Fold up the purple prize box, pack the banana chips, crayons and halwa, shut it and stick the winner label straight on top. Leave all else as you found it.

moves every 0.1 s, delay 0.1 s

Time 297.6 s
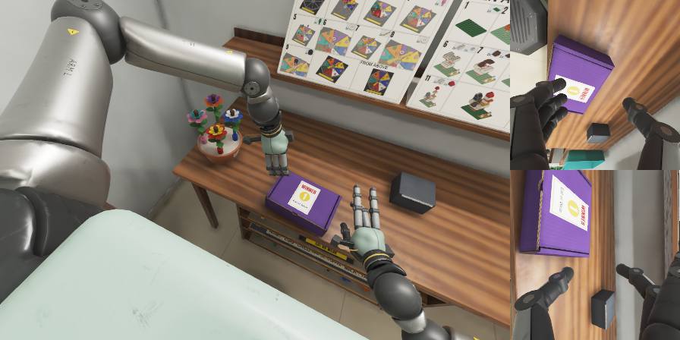C555 R568644310502547588518413546059t500460645i523602629m500538647r477601631e630590209 L523634358531595504521489597079t500549645i523452647m500453647r477453647e432536346

hold
hold
hold
hold
hold
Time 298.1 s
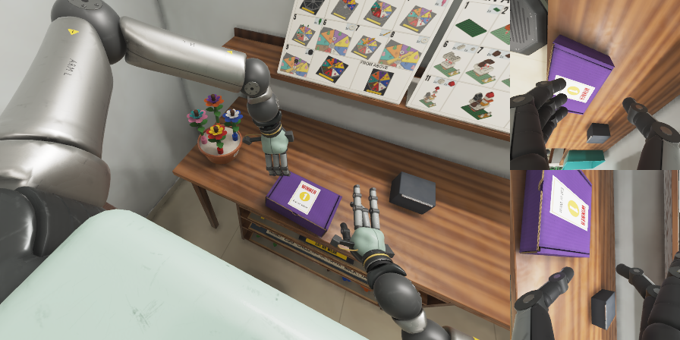C555 R568644310502547588518413546059t500460645i523602629m500538647r477601631e630590209 L523634358531595504521489597079t500549645i523452647m500453647r477453647e432536346

hold
hold
hold
hold
hold
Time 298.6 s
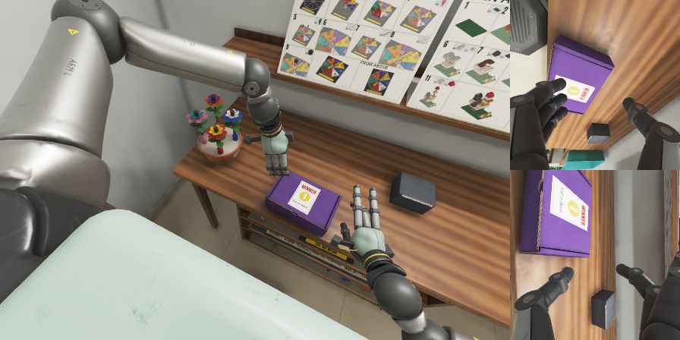C555 R568644310502547588518413546059t500460645i523602629m500538647r477601631e630590209 L523634358531595504521489597079t500549645i523452647m500453647r477453647e432536346

done
